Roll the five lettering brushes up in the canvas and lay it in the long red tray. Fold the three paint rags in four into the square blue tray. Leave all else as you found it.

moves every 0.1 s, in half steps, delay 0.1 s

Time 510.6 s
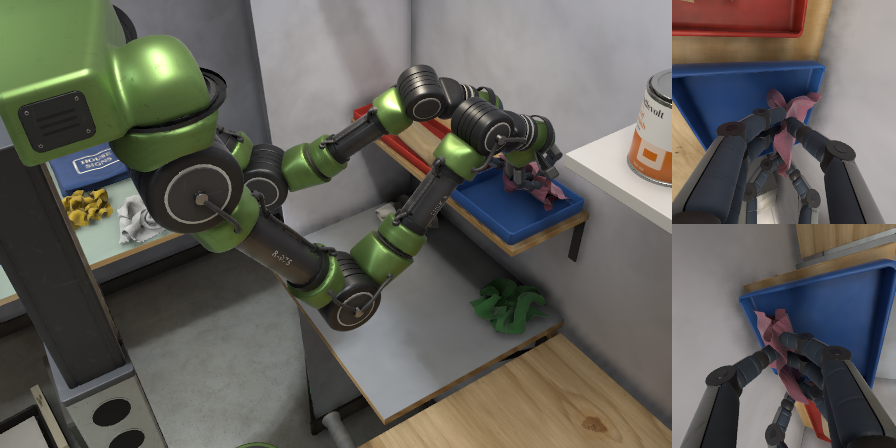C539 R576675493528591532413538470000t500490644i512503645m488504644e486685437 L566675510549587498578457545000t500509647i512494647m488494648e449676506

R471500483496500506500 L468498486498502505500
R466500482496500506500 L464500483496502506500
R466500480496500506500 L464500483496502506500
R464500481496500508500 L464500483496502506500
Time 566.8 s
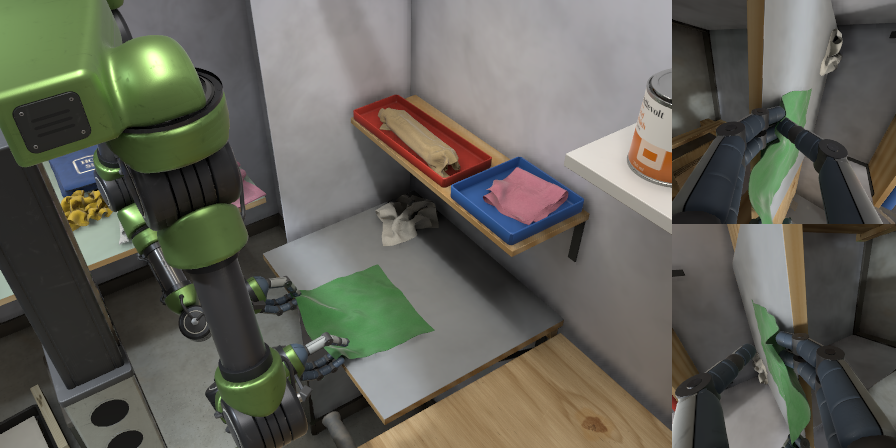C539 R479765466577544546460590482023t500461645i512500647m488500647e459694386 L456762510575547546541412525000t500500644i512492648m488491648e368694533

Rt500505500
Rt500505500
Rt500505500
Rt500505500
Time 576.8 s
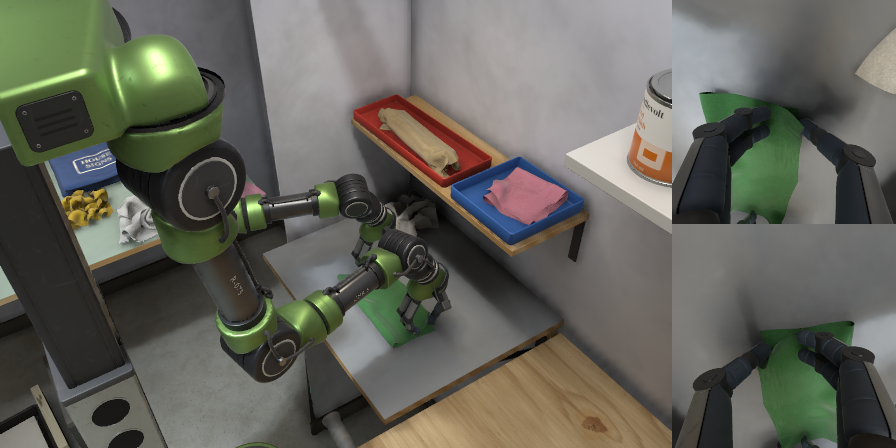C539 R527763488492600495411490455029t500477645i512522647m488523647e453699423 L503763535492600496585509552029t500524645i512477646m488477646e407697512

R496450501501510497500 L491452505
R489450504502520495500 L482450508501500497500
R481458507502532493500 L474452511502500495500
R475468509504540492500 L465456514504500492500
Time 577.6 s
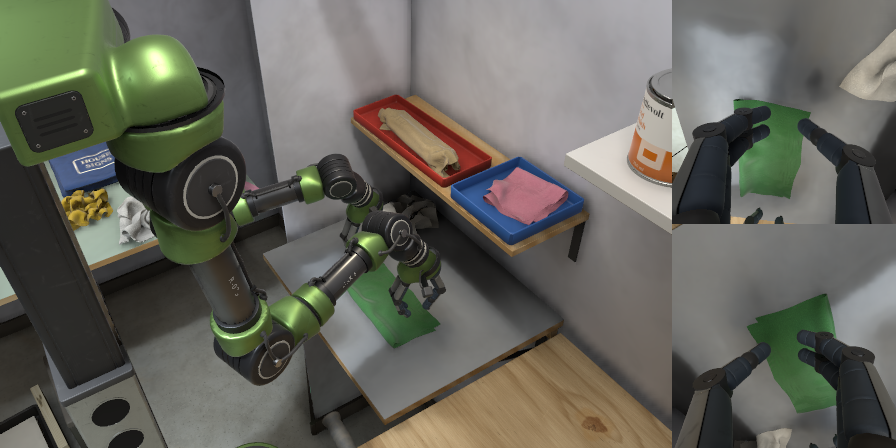C539 R522752490497600499401497487029t500477645i512522647m488523647e450699422 L495749539498600499586503552029t500524645i512477646m488477646e397699511

R485490505502526493500 L474480509502500495500
R491492503501518496500 L483488506
hold
hold
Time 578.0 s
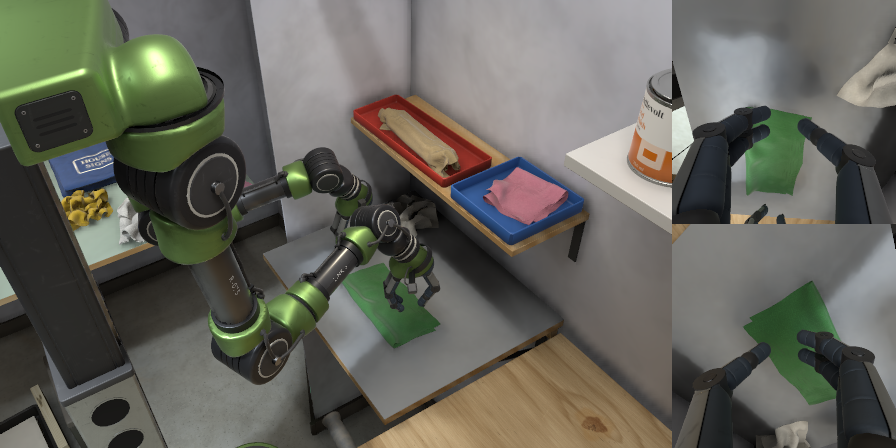C539 R520751491500600500400500499029t500477645i512522647m488523647e450699422 L492747541500600500586500552029t500524645i512477646m488477646e393699510

L497498499
hold
hold
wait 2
R497500497 L497498499
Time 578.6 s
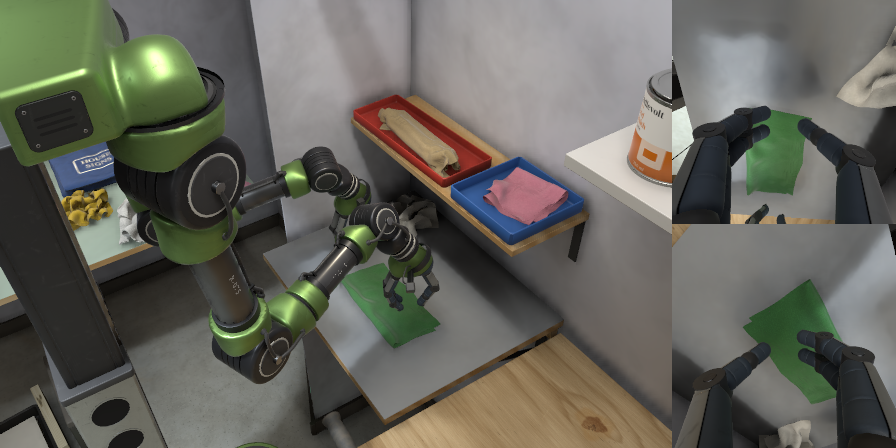C539 R520751491500600500400500499029t500477645i512522647m488523647e450699422 L491747541500600500586500552029t500524645i512477646m488477646e393699510

hold
hold
R497498499
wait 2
R493500505500506500500t500491500i500508500m500508500 L494500500t500509500i500491500m500491500
R490502508500516500500t500483500i500517500m500517500 L491500503500498500500t500510500i500490500m500490500
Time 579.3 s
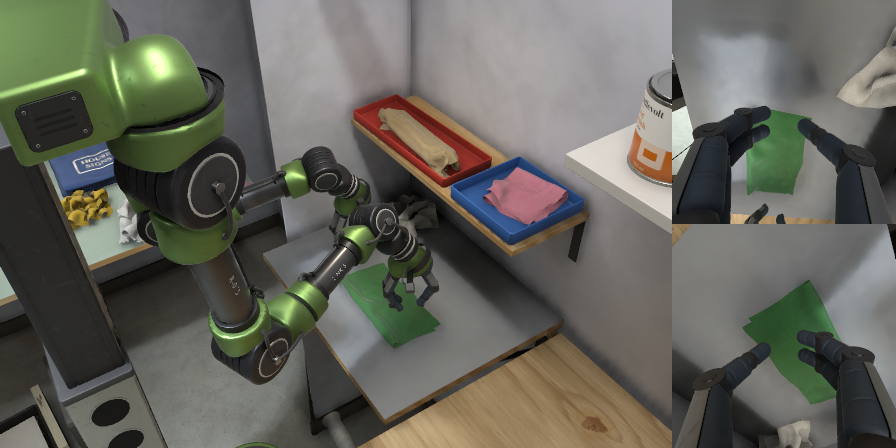C539 R520751491500600500400500499030t500476645i512523647m488523647e449699422 L491747541500600500586500552030t500524645i512477646m488477646e393699510

R484504516500526500500t500476500i500524500m500523500 L487500507500496500500
R481504519500534500500t500474500i500527500m500526500 L484498510t500504500
R478506522500538500500t500473500i500527500m500527500 L482498510502494499500i500498500
R479506524500540500500t500478499i500523499m500523499 L482498510502494499500
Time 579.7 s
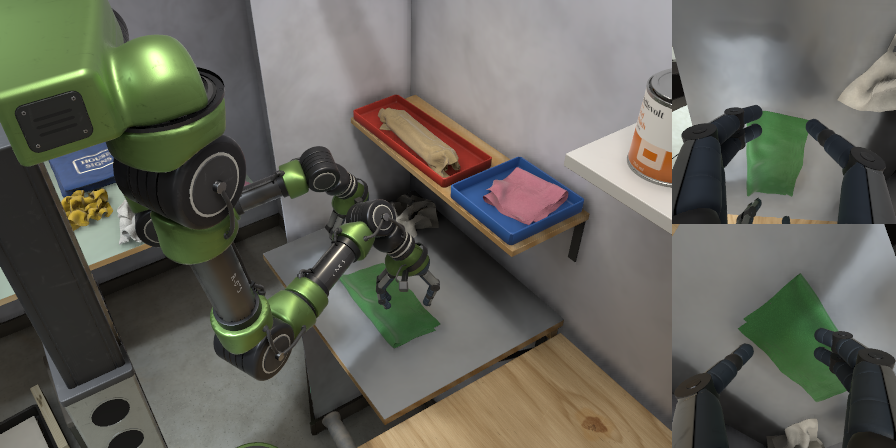C539 R517752494500600500401500516093t500444646i512554647m488554647e451698425 L489747542500600500585500553049t500534645i512468646m488467646e391699510

R477506525500540500500t500486499m500515499 L482498510502494499500
R478506522500540500500 L482498510500494500500
R479506524500540500500 L482500510500494500500
R479506524500540500500i500501500 L482500510500494500500
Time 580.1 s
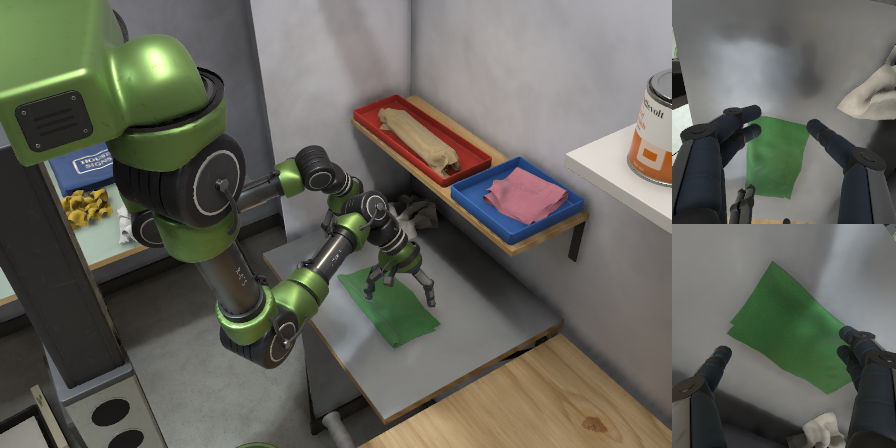C539 R514753498500600500406500535121t500430645i512568646m488568647e453697430 L487747544500600500583500556050t500534645i512467646m488467646e389700509

R479506524500540500500 L482500510500494500500
R478508522500540500500 L483498512500494500500
R480510522500540500500 L483498512500494500500
R480514522500540500500 L482498510500494500500
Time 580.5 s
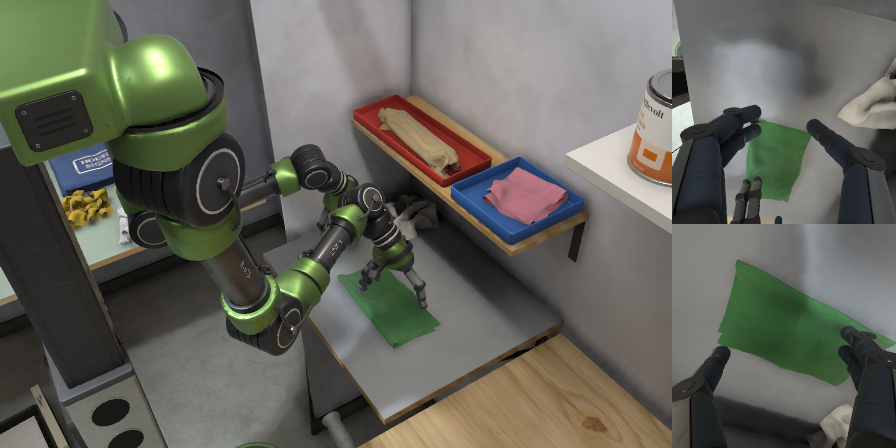C539 R511754502500600500416500555122t500430645i512569646m488569647e455696436 L484747546500600500581500559050t500534645i512467646m488467646e388700509

R482516521501540502500 L482500510500494500500
R484518520501540502500 L482500510500494500500
R486520520500540500500 L481500511501494502500
R486522520500540500500 L482498510501492502500
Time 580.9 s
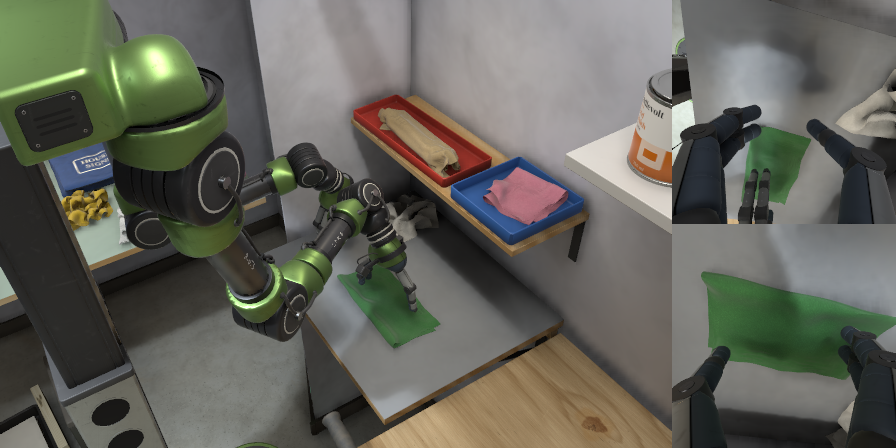C539 R508757505500600500431500572122t500430645i512569646m488569647e457694442 L482747548500600500579500561050t500534645i512467646m488467646e386700508

R487526517500536500500 L482498510
R488530515500530500500 L484498510502494499500
R493530509 L487498507
R495528504500510500500 L489498504500496500500
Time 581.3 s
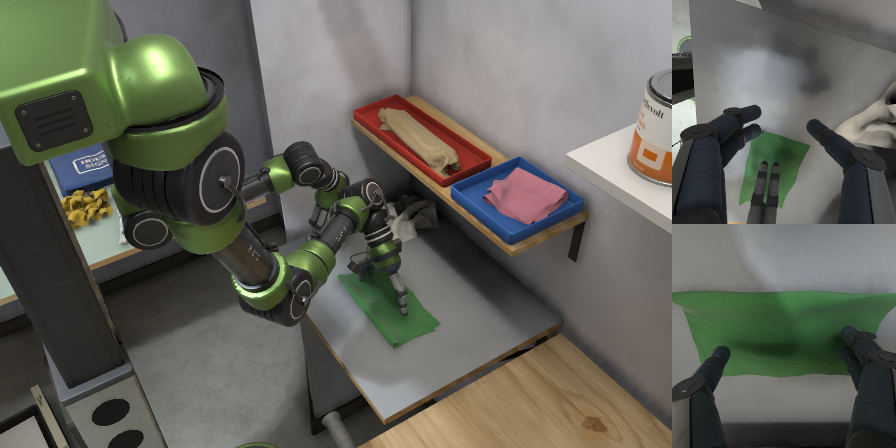C539 R507761508500600500446500584122t500430645i512569646m488569647e459692447 L479747550500600500577500564050t500534645i512467646m488467646e385700508

R497518499
L496500499500498500500
hold
R499500498
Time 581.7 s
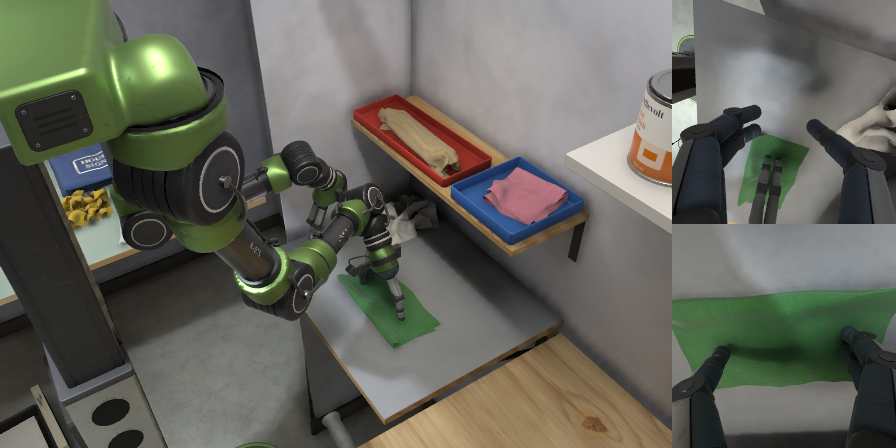C539 R506764509500600500448500586122t500430645i512569646m488569647e459692448 L478747551500600500576500565050t500534645i512467646m488467646e385700508

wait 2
R499500498
R499504498
R499508498
R497508499
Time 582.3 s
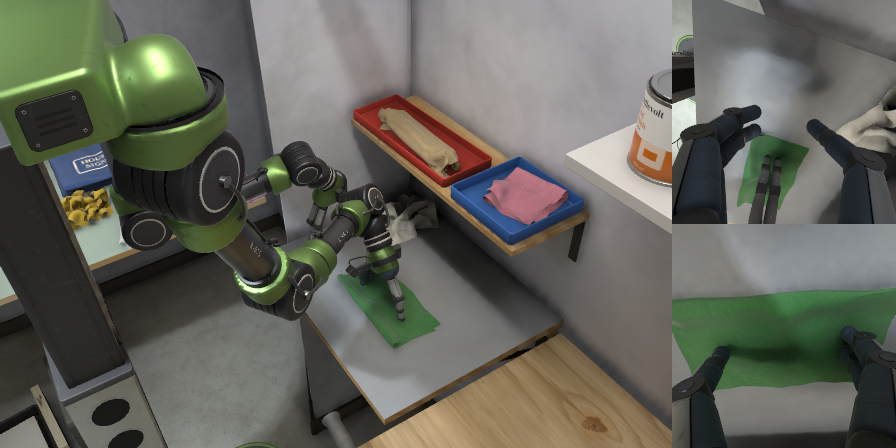C539 R506765509500600500448500586122t500430645i512569646m488569647e460691448 L478747551500600500576500565050t500534645i512467646m488467646e385700508

R497506499
R497504499
R499502498
hold
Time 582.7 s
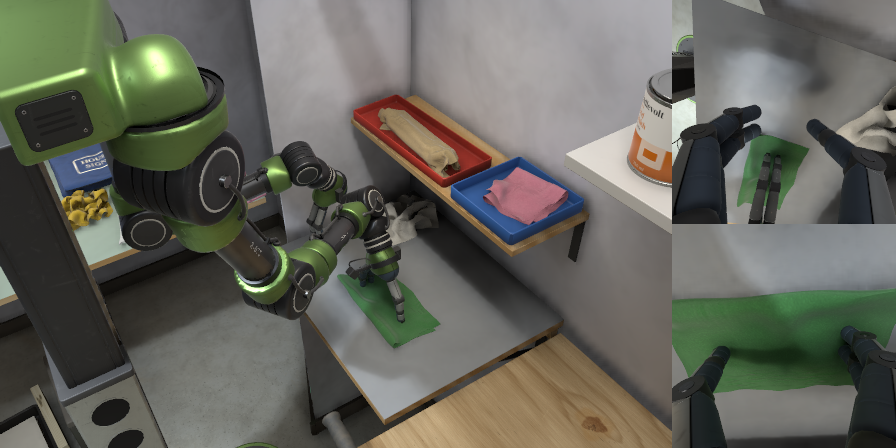C539 R506766509500600500448500586122t500430645i512569646m488569647e460691448 L478747551500600500576500565050t500534645i512467646m488467646e385700508

R499502498500496500500
R497502499500488500500
R496502501500478500500t500500501
R494502502500470500500
R494502502500464500500t500501501
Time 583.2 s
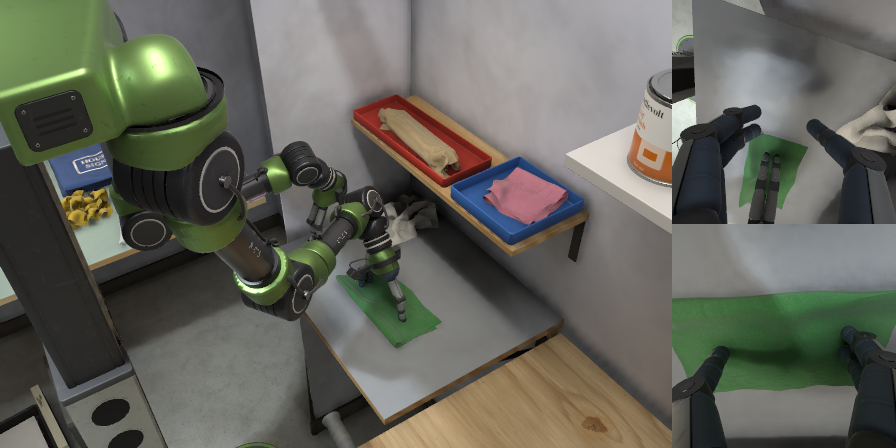C539 R506766509500600500439500579123t500429645i512569646m488569647e459692447 L478747551500600500576500565050t500534645i512467646m488467646e385700508

R494502502500460500500
R492502503500458500500
R493502505500458500500t500503500
R493502505500458500500
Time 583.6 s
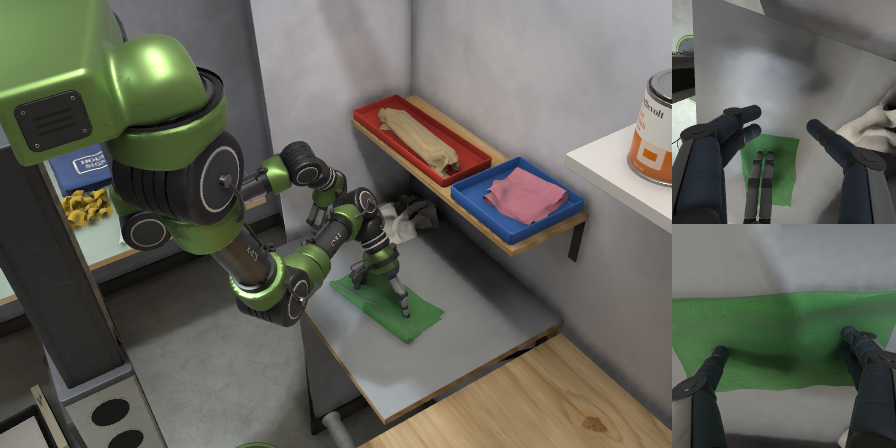C539 R505766510500600500425500566123t500429645i512569646m488569647e457693445 L478747551500600500576500565050t500534645i512467646m488467646e385700508

R495502504500458500500
R494502502500456500500t500502501i500499501
R494502502500456500500
R492502503500456500500
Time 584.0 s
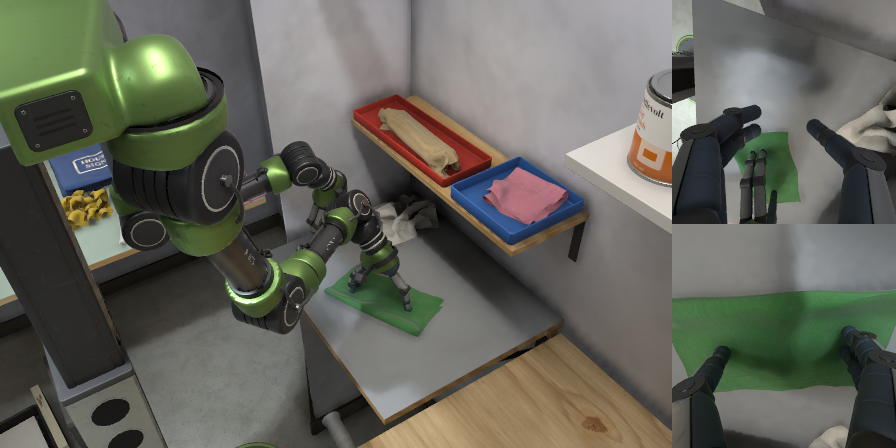C539 R505766511500600500412500547122t500431645i512569647m488569646e455694441 L478747551500600500576500565050t500534645i512467646m488467646e385700508

R493502505502458499500
R493502505500458500500
R493502505500458500500
R493504505500458500500
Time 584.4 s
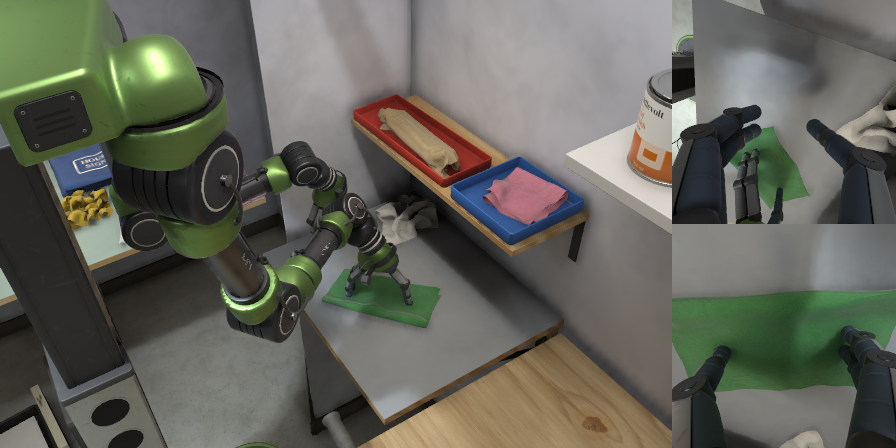C539 R504766512500600499403500526121t500431646i512569647m488569646e453696438 L478747551500600500576500565050t500534645i512467646m488467646e385700508

R493502505500458500500t500501500
R492502503503458501500
R492502503501458502500i500498500
R495502504502458499500
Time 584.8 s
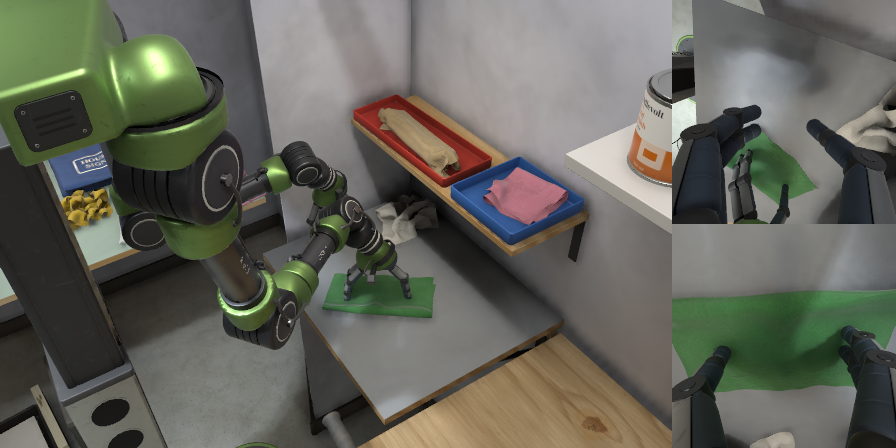C539 R503766513500600500400500504121t500431645i512569647m488569646e452697435 L478747551500600500576500565050t500534645i512467646m488467646e385700508

R495502504500458500500
R493502505500458500500t500500501
R493502505500456500500
R493504505500456500500
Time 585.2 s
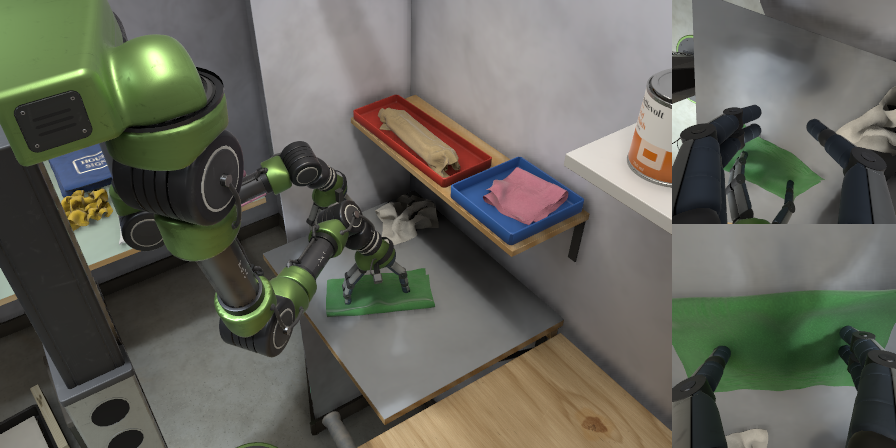C539 R502766514500600499402500481122t500429646i512568647m488569646e451697432 L478747551500600500576500565050t500534645i512467646m488467646e385700508

R493502505500458500500i500500499
R493502505501460502500t500502500i500501500
R495502504501460502500
R494502502501464502500t500502500
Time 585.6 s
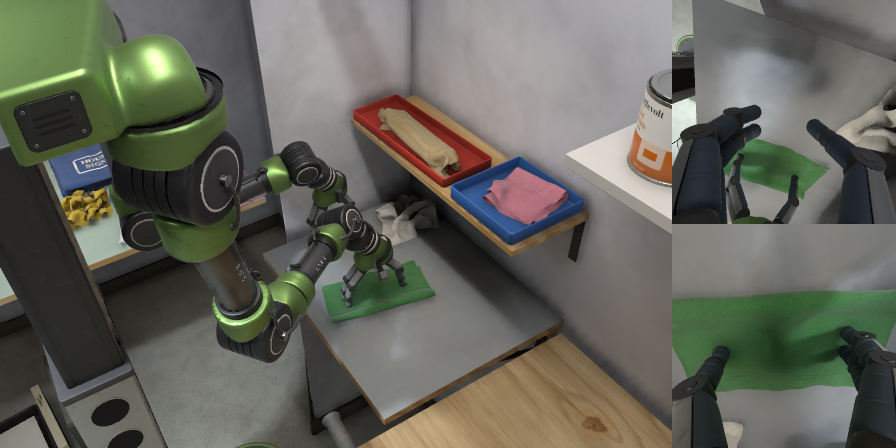C539 R501766515500600500408500460122t500430645i512569646m488569646e450698430 L478747551500600500576500565050t500534645i512467646m488467646e385700508

R494502502500470500500
R496502499500480500500
R497502499500488500500t500502501
Ri500499500
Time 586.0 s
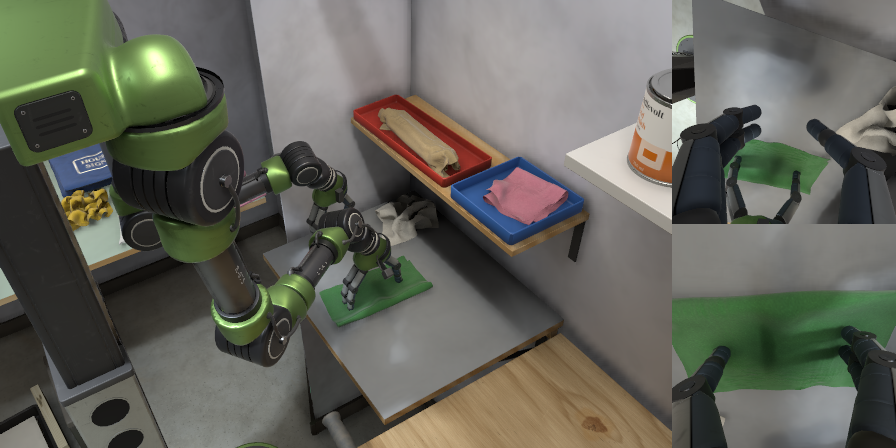C539 R501766516500600500415500448122t500430645i512569647m488569646e450698429 L478747551500600500576500565050t500534645i512467646m488467646e385700508

hold
hold
R497500499t500505500i500495500m500495500 L502502493497502499500
R497496499501500502500t500512500i500487500m500488500 L506504487t500495499i500503499m500503499
R499490496m500488500 L512508481495504498500t500498500i500502500m500502500
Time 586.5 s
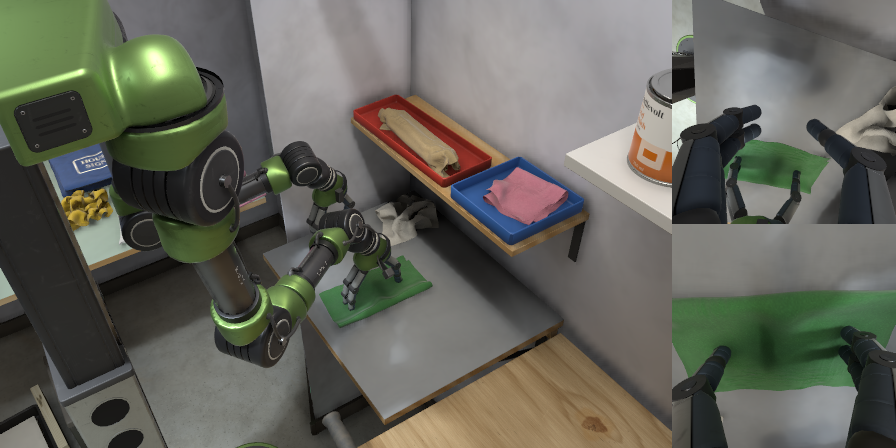C539 R501766515500600500415500447116t500433646i512566646m488566647e450698429 L478747550500600500576500565049t500534645i512467646m488467646e385700508

R501486496503500503500t500511500i500488500m500488500 L519508476492504496500t500494499i500505500m500504500
R501482496t500511500i500488500m500488500 L520510472492506496500t500501501i500500501m500500501
R501482496505502502500t500511500i500487500m500488500 L521512469490506497500
R501482496t500511500i500488500m500488500 L521512469490506497500
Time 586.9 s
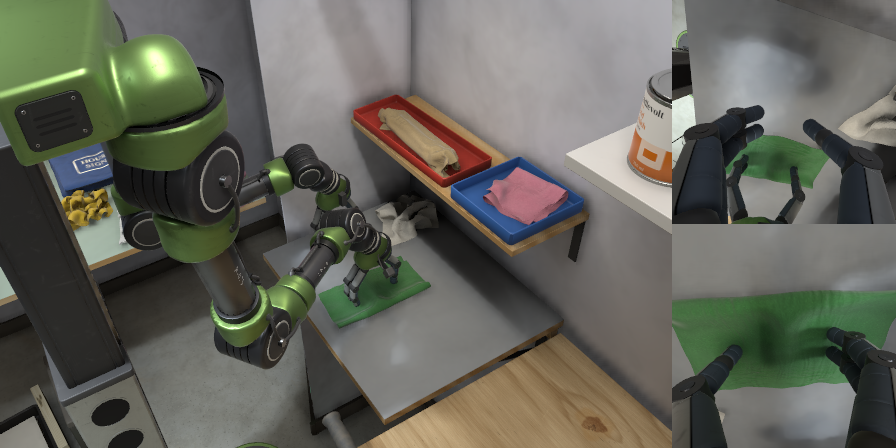C539 R501764515499600501415500447085t500448646i512550646m488550647e449698428 L481749547502600496578501563043t500531645i512470647m488470647e386700508

R502482493505502502500t500511500i500488500m500488500 L522512471490506495500t500501500
R506486492506500504500t500511500i500488500m500488500 L522512471492506494500
R507490489506500506500t500512500i500495500m500490500 L522512471492506494500
R509494488506500506500t500505500i500495500m500495500 L521512469492506496500
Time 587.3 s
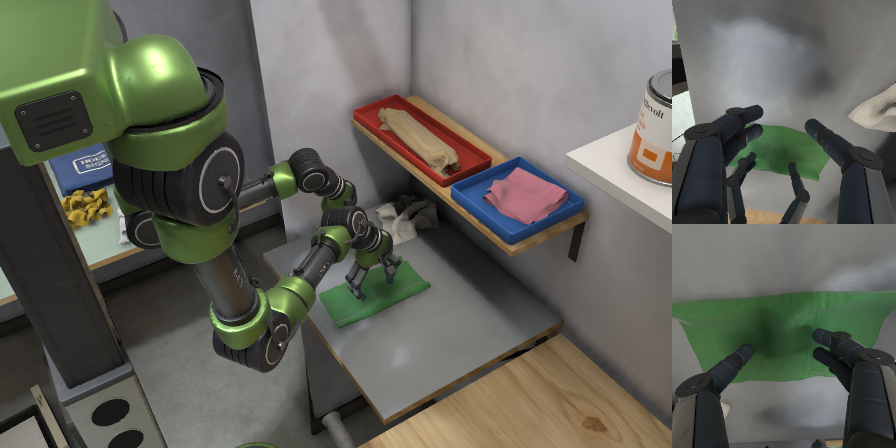C539 R502762514497600504415499448058t500461646i512536646m488536647e449698426 L485751542503600491580503560046t500532646i512469647m488469647e387700509

R508496487506500506500t500505500i500496500m500496500 L521512469490506497500
R508500487506500506500t500506498i500494499m500495499 L521514469490506497500
R508500487506502506500t500502500i500498500m500498500 L522512471490506497500
R508500487506500506500 L520514472492506496500
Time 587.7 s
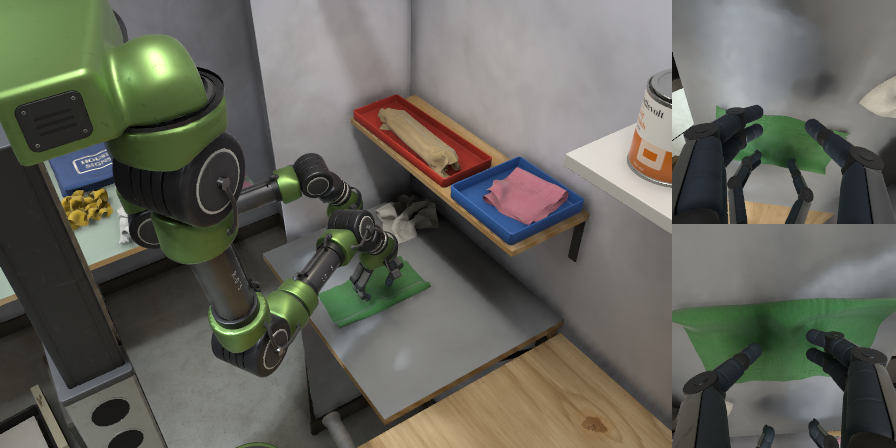C539 R503761513493599507415498448045t500469645i512531646m488530646e449699424 L489753537505599486582504557046t500532646i512469647m488469647e389700509

R508500487507500508500 L520516472494506496500
R508502487507500508500 L518518473
R508502487507500508500 L518518473497504497500
R508502487506502506500 L518518473495504498500
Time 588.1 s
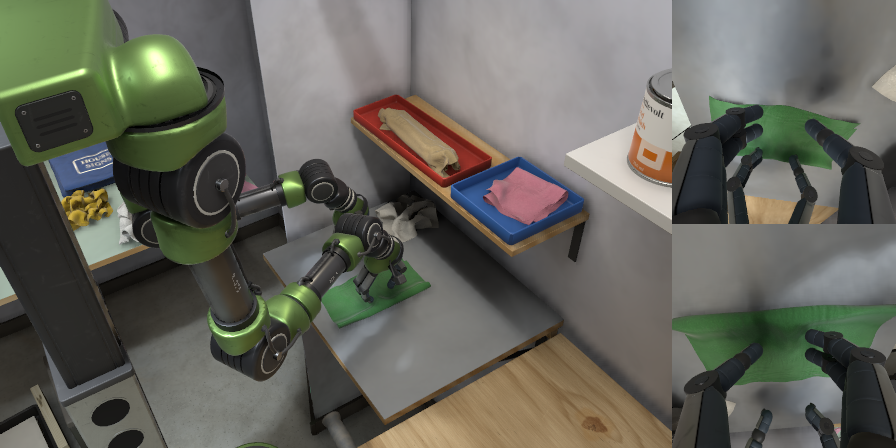C539 R505762511489599511415496448047t500468646i512531646m488531646e449699423 L492756533506598483584505555046t500532646i512469647m488469647e391699510

R508502487506500506500 L520520472
R508504487506500506500 L520520472496504499500
R507506489506500506500 L518520473497504499500
R505510490 L515520476497504499500
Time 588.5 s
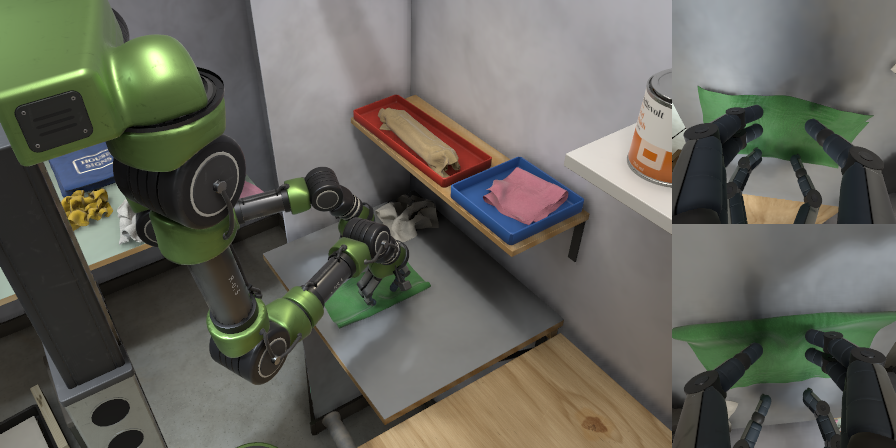C539 R506762509485598515415495448047t500468646i512531646m488531646e449699422 L496760528506598480585505553046t500532646i512469647m488469647e393699510

R502512493 L512520479497504499500
R499512496 L509520484
R499510498 L505518490
L501512496
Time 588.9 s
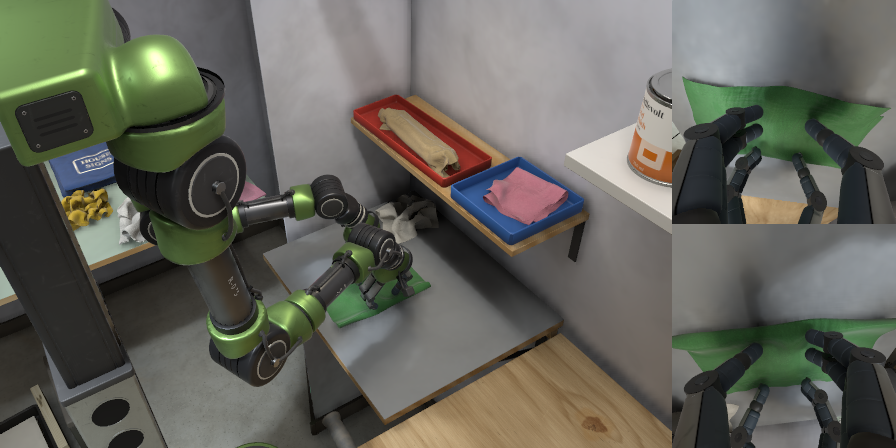C539 R507764508484597516415494448047t500468646i512531646m488531646e449699421 L498763525506598479586506551046t500532646i512469647m488469647e395699510

hold
hold
hold
R497502499 L497502499
R497506499 L497508499
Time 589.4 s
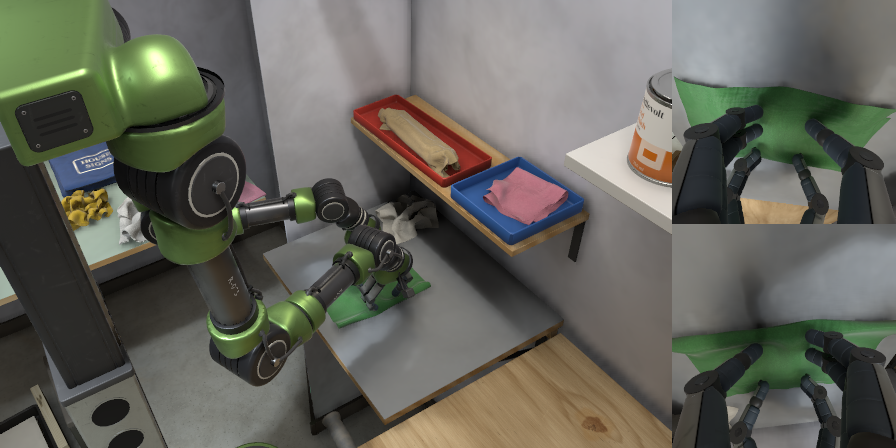C539 R507765508484597516415494448047t500468646i512531646m488531646e449699421 L498764525506597479586506551046t500532646i512469647m488469647e395699510

R497508499 L497514499
R500510500 L500514500
L500512500
R497508499 L497510499
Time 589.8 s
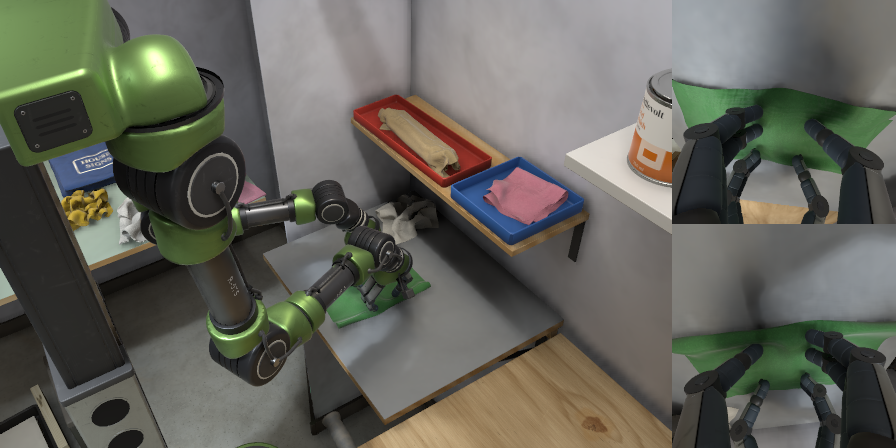C539 R507765508485597516415495448046t500468645i512531646m488531647e449699422 L498765525507598479586505551045t500531645i512468647m488469647e395699510

Rt500499500 L497508499i500501500
hold
Lt500502501
hold
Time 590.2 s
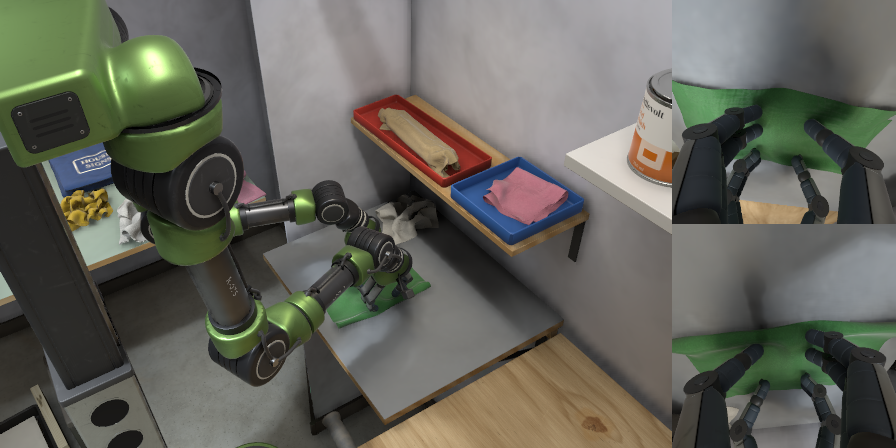C539 R507765508485597517414496448046t500469645i512532646m488531646e449699422 L498765525507598479586505551045t500531645i512468647m488469647e396699510

Lt500503501
Rt500498501i500499500
hold
Lt500504501i500502500
R497506499t500503501i500496500m500496500 Lt500497501i500505500m500505500
Rt500504500i500495500m500495500 L497506499t500496500
Rt500505500m500495500 Lt500495500i500505500m500506500
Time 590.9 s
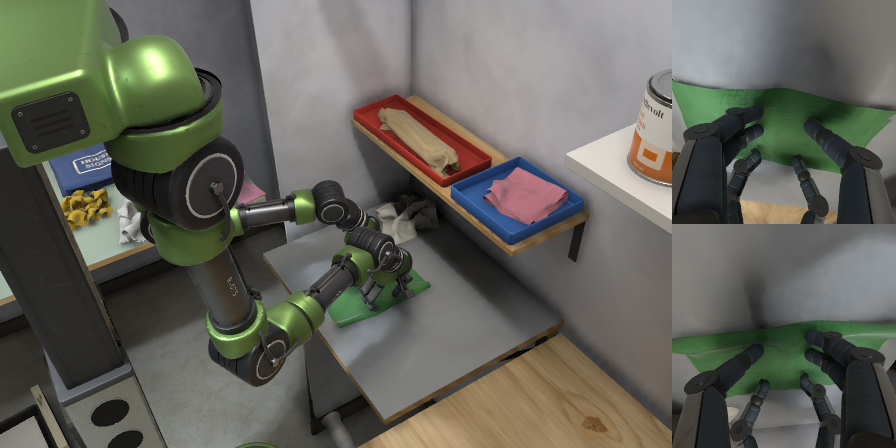C539 R507765508485597517414496448042t500469646i512529646m488528646e449699422 L498765525507598479586504551041t500530646i512471647m488472647e395699510

Rt500505500i500495500m500495500 Lt500494500i500505500m500506500
Rm500495500 L495504498i500505500m500506500
Rt500505500i500495500m500495500 Lt500495500i500505500m500506500
R494504496t500505500i500495500m500495500 L495506498t500494500i500505500m500506500
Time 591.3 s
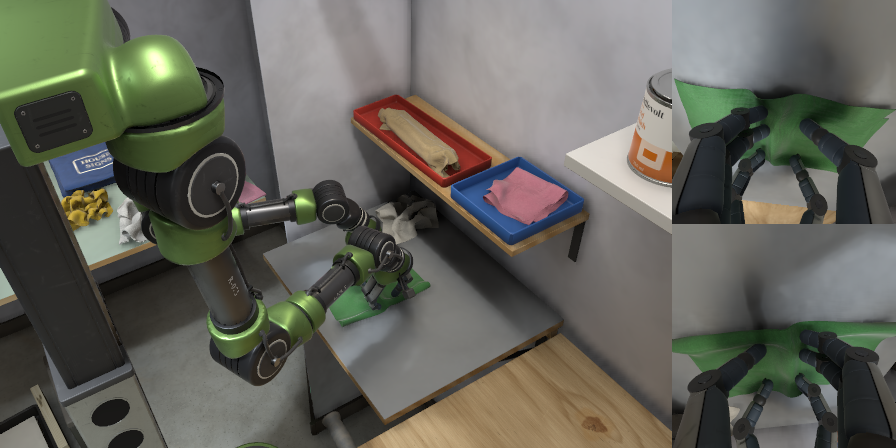C539 R507765509485597517414496448033t500473645i512524646m488522646e449699422 L498765525507598479586505551029t500524646i512476647m488480647e395699510

Rt500505500m500495500 L495506498t500494500i500505500m500506500
R497506497t500505500i500496500m500495500 Lt500494500i500505500m500506500
Rt500505500i500496500m500495500 Lt500494500i500505500m500506500
Rt500505500i500496500m500495500 Lt500494500i500505500m500506500
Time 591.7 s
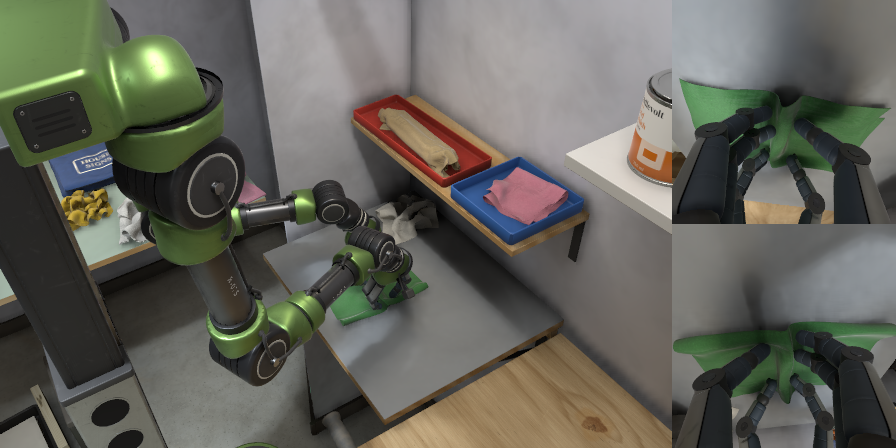C539 R507765508485597516415495448023t500478645i512520646m488516647e449699422 L498765525507598479586505551017t500518646i512481646m488487647e395699510

Rt500505500i500496500m500495500 Lt500494500m500506500
Rt500505500i500496500m500495500 Lt500494500i500504501m500506500
Rt500505500i500496500m500495500 Lt500494500i500504501m500506500
Rt500505500i500496501m500495500 L497506499t500494499i500504500m500506499
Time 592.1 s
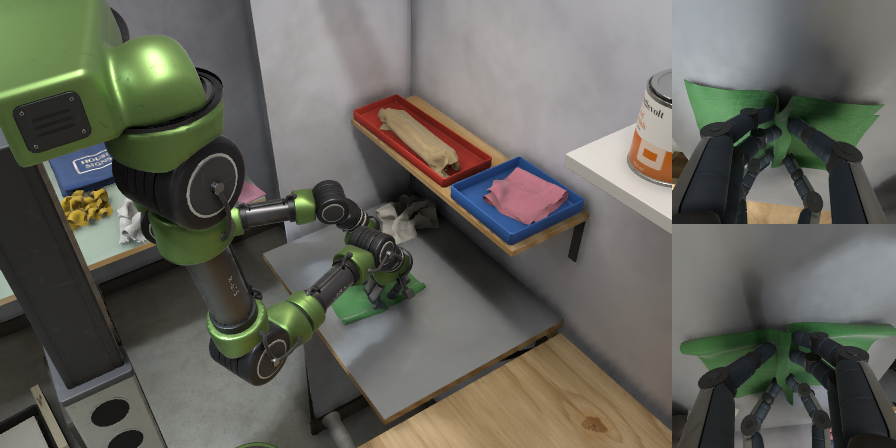C539 R507765508484597516415495448014t500482645i512516646m488511647e449699422 L498765525506598479586506551006t500512646i512484647m488492647e396699510

Rt500505500i500496501m500495500 Lt500494500i500499500m500507499
Rt500505500i500496501m500494500 Lt500494500i500499500m500507499
Rt500506500i500495500m500493499 Lt500498499m500503498
Rt500502499i500495500m500492498 L497506499t500493496i500506499m500509496
